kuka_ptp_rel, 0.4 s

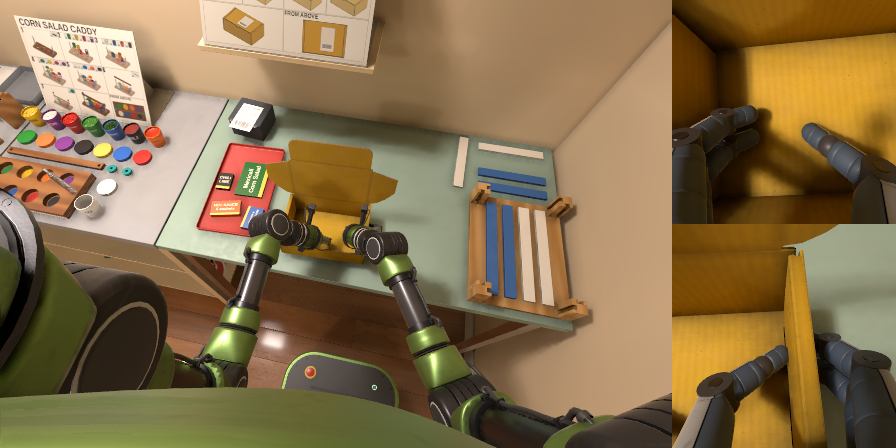R joints -30 -1 87 27 -45 89, 534 26 27, 60 -4 -80, 6 -99 9, 4, tips 0 -3 142, 12 19 146, -12 18 146. L joints 2 -10 99 40 -73 65, 488 172 21, 46 4 -89, -10 -99 -10, 38, tips 0 25 143, 12 -32 146, -12 -30 145. Torso joints 755. Base. Camera 93 13 891, 45 10 -89, 21 -98 0

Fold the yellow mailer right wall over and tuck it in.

R: PTP_REL {A1 5.05, A2 -1.81, A3 0.21, A4 16.10, A5 0.75, A6 -11.45}
R: GRIP(0.0)
R: SET_thumb({thumb_x 0.0, thumb_y 1.8, thumb_z -1.3})
R: SET_index({index_x 0.0, index_y -3.7, index_z -1.3})
R: SET_middle({middle_x 0.0, middle_y -3.2, middle_z -0.8})
L: PTP_REL {A1 -0.05, A2 0.00, A3 0.01, A4 -0.02, A5 0.03, A6 0.03}
L: GRIP(48.6)
